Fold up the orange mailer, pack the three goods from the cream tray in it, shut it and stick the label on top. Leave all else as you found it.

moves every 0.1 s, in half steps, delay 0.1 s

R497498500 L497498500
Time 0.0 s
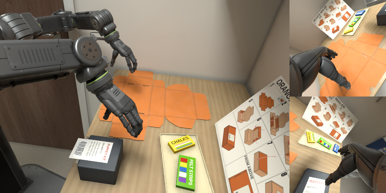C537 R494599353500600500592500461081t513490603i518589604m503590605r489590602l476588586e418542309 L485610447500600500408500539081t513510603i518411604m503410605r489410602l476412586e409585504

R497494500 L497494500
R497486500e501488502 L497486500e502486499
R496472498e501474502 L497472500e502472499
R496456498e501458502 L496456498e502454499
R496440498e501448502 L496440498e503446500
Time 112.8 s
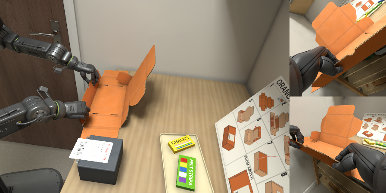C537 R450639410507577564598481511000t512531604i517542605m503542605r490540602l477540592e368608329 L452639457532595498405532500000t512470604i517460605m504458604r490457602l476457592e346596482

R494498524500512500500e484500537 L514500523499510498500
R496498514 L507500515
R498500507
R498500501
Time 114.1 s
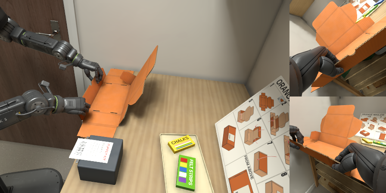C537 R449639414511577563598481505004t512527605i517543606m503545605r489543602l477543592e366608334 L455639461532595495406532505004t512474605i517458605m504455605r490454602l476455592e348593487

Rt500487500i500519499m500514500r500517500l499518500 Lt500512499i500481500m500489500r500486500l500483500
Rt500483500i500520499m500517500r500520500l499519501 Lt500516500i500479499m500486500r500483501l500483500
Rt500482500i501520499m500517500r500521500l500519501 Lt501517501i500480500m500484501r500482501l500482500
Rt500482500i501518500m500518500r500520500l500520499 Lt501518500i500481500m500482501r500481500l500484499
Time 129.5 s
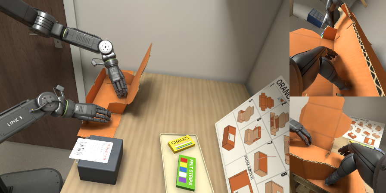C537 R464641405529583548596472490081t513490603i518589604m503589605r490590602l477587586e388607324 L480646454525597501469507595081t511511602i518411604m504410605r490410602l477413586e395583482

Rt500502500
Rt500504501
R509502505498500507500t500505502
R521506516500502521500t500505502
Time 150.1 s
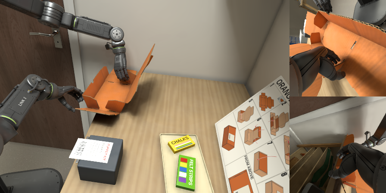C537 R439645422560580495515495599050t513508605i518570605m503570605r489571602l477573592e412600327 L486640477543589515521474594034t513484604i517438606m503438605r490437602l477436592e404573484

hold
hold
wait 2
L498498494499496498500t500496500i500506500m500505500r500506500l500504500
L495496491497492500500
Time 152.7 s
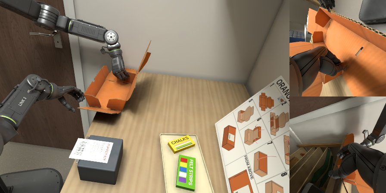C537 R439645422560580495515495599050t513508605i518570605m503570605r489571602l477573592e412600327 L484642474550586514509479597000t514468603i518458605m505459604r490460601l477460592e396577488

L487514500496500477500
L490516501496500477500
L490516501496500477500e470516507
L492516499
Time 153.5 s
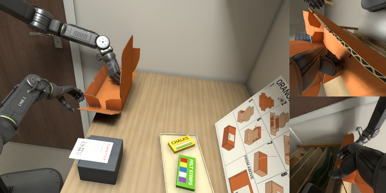C537 R439645422560580495515495599050t513508605i518570605m503570605r489571602l477573592e412600327 L482645474565575511505481598000t514469604i518459605m505460604r490461601l477460592e388582489

Lt502468483i497519490m499506497
hold
Lt503468482m500506496r500501500
hold
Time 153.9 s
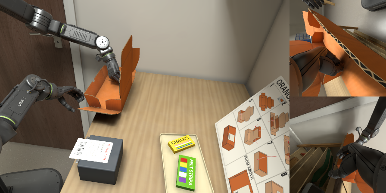C537 R439645422560580495515495599050t513508605i518570605m503570605r489571602l477573592e412600327 L482645474565575511505481598000t514469604i518459605m502460604r490461601l477460592e388582489

hold
R499498514500504500500 Lr501502499
R496498532501510502500
R499496543500512503500e497508549
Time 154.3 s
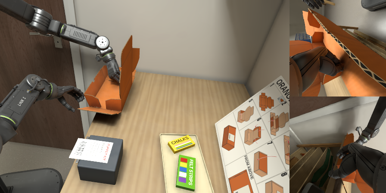C537 R438645424560580494517495598050t513508605i518570605m503570605r489571602l477573592e411601329 L482645474565575511505481598000t514469604i518459605m504460603r490462601l477460592e388582489

R506494542501510504500
R519492529501506504500
R527490517501504507500
R532488507501502507500
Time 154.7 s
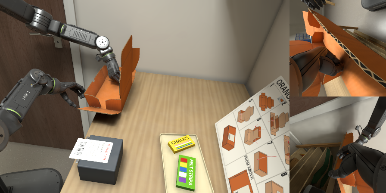C537 R440644429557582492522495597050t513508605i518570605m503570605r489571602l477573592e412601335 L482645474565575511505481598000t514469604i518459605m504460603r490462601l477460592e388582489

R534484500501500510500
R527486498502500509500
hold
hold
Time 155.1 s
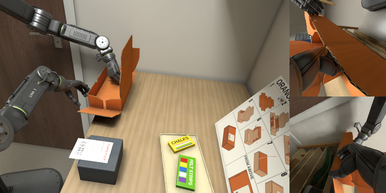C537 R444642429553584492522495597050t513508605i518570605m503570605r489571602l479572592e415599335 L482645474565575511505481598000t514469604i518459605m504460603r490462601l477460592e388582489

Rl497501500
hold
Rl496501500
hold
Rl496502500
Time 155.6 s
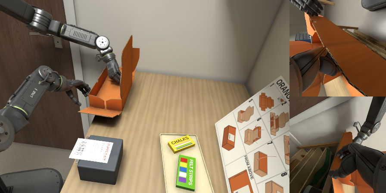C537 R444642429553584492522495597050t513508605i518570605m503570605r489571602l479572592e415599335 L482645474565575511505481598000t514469604i518459605m504460603r490462601l477460592e388582489

Rl496502499
hold
Rl496502499
Rl496501500
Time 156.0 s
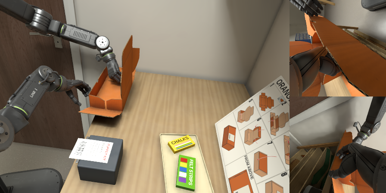C537 R444642429553584492522495597050t513508605i518570605m503570605r489571602l477573591e415599335 L482645474565575511505481598000t514469604i518459605m504460603r490462601l477460592e388582489

Rl496500500
hold
Rl497500500
Rl497499501
hold
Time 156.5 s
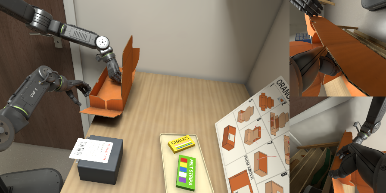C537 R444642429553584492522495597050t513508605i518570605m503570605r489571602l476572592e415599335 L482645474565575511505481598000t514469604i518459605m504460603r490462601l477460592e388582489

hold
Rl497501500
hold
Rl497502500
hold
hold
hold
Rl497502499
Rl497503499
Rl497502499
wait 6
Rl498501500
hold
hold
hold
hold
hold
Rl498501500
hold
Rl499501500
hold
hold
hold
hold
Rl499501499
hold
hold
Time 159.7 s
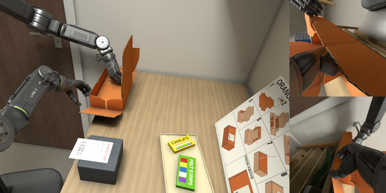C537 R444642429553584492522495597050t513508605i518570605m503570605r489571602l476573592e415599335 L482645474565575511505481598000t514469604i518459605m504460603r490462601l477460592e388582489

Rl499500500
Rl500499501
Rl500498501
Rl500499500
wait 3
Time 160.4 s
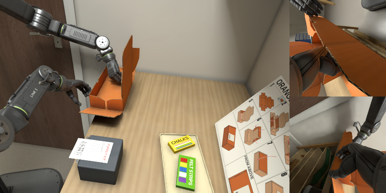C537 R444642429553584492522495597050t513508605i518570605m503570605r489571602l477572591e415599335 L482645474565575511505481598000t514469604i518459605m504460603r490462601l477460592e388582489

Rl499499501
hold
hold
Rl499500500
Rl500500499
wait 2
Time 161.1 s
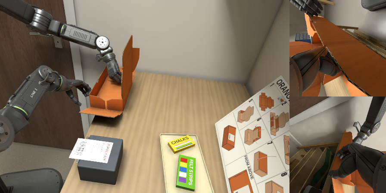C537 R444642429553584492522495597050t513508605i518570605m503570605r489571602l477572592e415599335 L482645474565575511505481598000t514469604i518459605m504460603r490462601l477460592e388582489

hold
Rl499500501
Rl499499501
Rl499498501
hold
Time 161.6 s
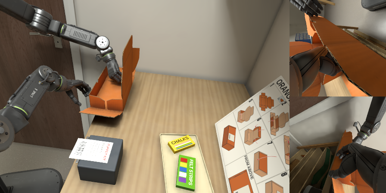C537 R444642429553584492522495597050t513508605i518570605m503570605r489571602l477571592e415599335 L482645474565575511505481598000t514469604i518459605m504460603r490462601l477460592e388582489

hold
hold
hold
hold
hold
Rl498500500
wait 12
R487506503499500496500
R473512502499500493500
R456516485498500491500l499501500
R445514460498500491500l501502500
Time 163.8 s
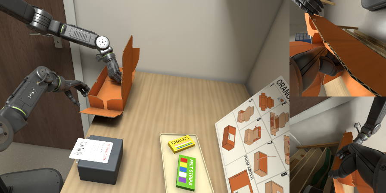C537 R441643429556583492522495597050t513508605i518570605m503570605r489571602l476571592e413600335 L482645474565575511505481598000t514469604i518459605m504460603r490462601l477460592e388582489

R437512428
R436510408501500494500e463502409
R456512407509504489500e460498406
R478516417519510482500e455496412
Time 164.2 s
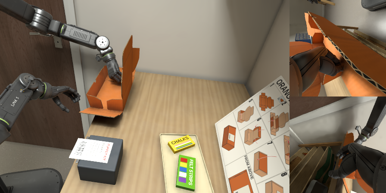C537 R432644416559581492522493597050t513508605i518570605m503570605r489571602l477573592e407601323 L482645474565575511505481598000t514469604i518459605m504460603r490462601l477460592e388582489

R499520430528514477500
R510522437532516473500
R514524442534518472500
R518524443534516472500
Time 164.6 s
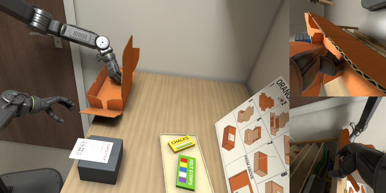C537 R433647406568573499528474592050t513508605i518570605m503570605r489571602l477573592e399601312 L482645474565575511505481598000t514469604i518459605m504460603r490462601l477460592e388582489

R529522450528512477500
R542518454521508482500
R559514461
R565510466
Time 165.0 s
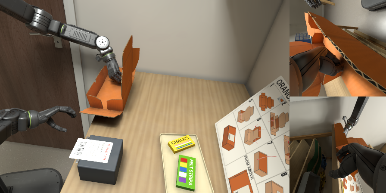C537 R439650398576565505530459586050t513508605i518570605m503570605r489571602l477573592e396600307 L482645474565575511505481598000t514469604i518459605m504460603r490462601l477460592e388582489

R553506476502502499500
hold
hold
hold
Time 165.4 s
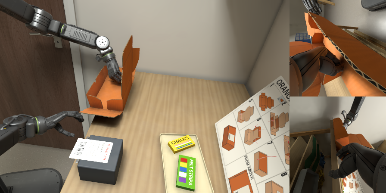C537 R445651395576564505530458586050t513508605i518570605m503570605r489571602l477573592e399598306 L482645474565575511505481598000t514469604i518459605m504460603r490462601l477460592e388582489

R501500502
hold
R501500502
R501500502
R504500505
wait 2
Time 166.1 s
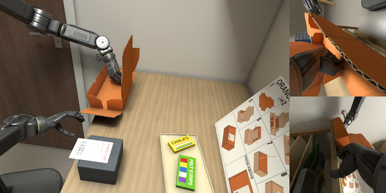C537 R446651395576564504530458586050t513508605i518570605m503570605r489571602l477573592e399599306 L482645474565575511505481598000t514469604i518459605m504460603r490462601l477460592e388582489

hold
hold
R512500495500498500500
R524498491500494500500
R526480497500492503500
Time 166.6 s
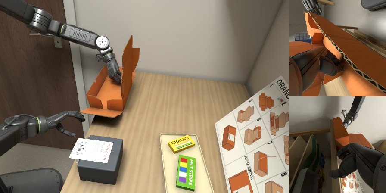C537 R447651395576564505529458586050t513508605i518570605m503570605r489571602l477573592e400598305 L482645474565575511505481598000t514469604i518459605m504460603r490462601l477460592e388582489

R519460507499490506500e529480481
R511442517499490506500e531478482
R510434521499488506500
R515432524501486507500
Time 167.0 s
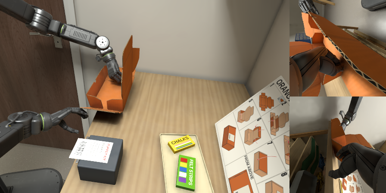C537 R450643397574566509526459588050t513508605i518570605m503570605r489571602l477573592e404595303 L482645474565575511505481598000t514469604i518459605m504460603r490462601l477460592e388582489

R523430528502482509500
R528430531503480510500r500501499
R531430531505478512500
R533430530505478512500
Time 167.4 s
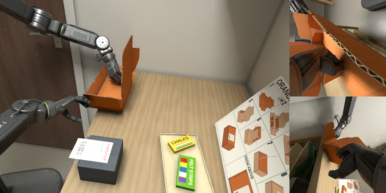C537 R453633401569570517519459589050t513508605i518570605m503570605r489571602l477573592e412590301 L482645474565575511505481598000t514469604i518459605m504460603r490462601l477460592e388582489

R533432533506478510500
R536446540506474510500
R541464552508468509500m500501500
R546476561506464508500
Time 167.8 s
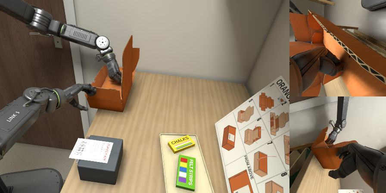C537 R459624407562573528509457590049t513508605i518570605m503570605r489572602l477573592e421584302 L482645474565575511505481598000t514469604i518459605m504460603r490462601l477460592e388582489

R547484565506466508500
R548492567501476507500r500499501
R547502565497488505500
R540516558493494504500
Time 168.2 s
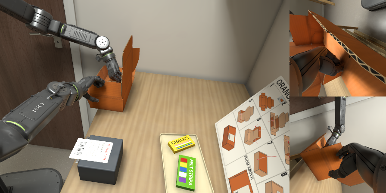C537 R466622418554575538497456590049t513508605i517568605m503571605r489571602l477573592e432579310 L482645474565575511505481598000t514469604i518459605m504460603r490462601l477460592e388582489

R534526547493494501500i500503500
R521534532493488501500
R511534517493484501500i500505500
R501532504491486505500i500505500
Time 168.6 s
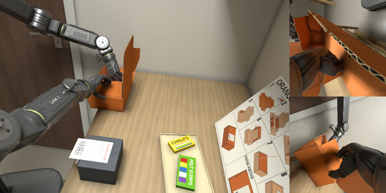C537 R470626424552576539492459591049t513508605i517569605m503571605r489571603l477573592e436578317 L482645474565575511505481598000t514469604i518459605m504460603r490462601l477460592e388582489

R497526497492494509500i501504500
R495520497492500509500
R496514498
Ri502498501
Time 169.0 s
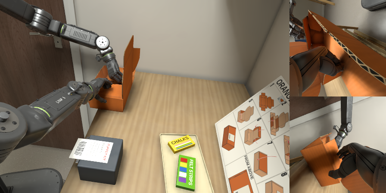C537 R469629423548579537492462592052t513508605i516575605m503571605r489571603l477573592e438576318 L482645474565575511505481598000t514469604i518459605m504460603r490462601l477460592e388582489

Ri503496501
hold
Ri503494500
Ri503494500
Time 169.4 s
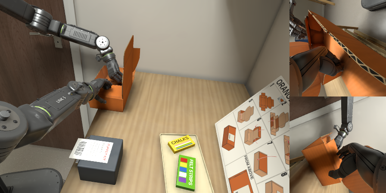C537 R469630423548580537492462592052t513508605i517575605m503571605r489571603l477573592e438575318 L482645474565575511505481598000t514469604i518459605m504460603r490462601l477460592e388582489

Ri502493500
Ri502493500
Ri501493500
Ri501492500
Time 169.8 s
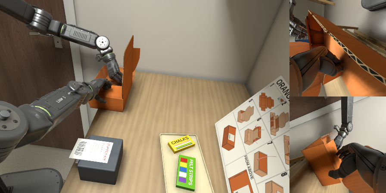C537 R469630423548580537492462592051t513508605i518573605m503571605r489571603l477573592e438575318 L482645474565575511505481598000t514469604i518459605m504460603r490462601l477460592e388582489

hold
R498504501i501492500
R498506507490504506500
R499512514482510513500e539458538
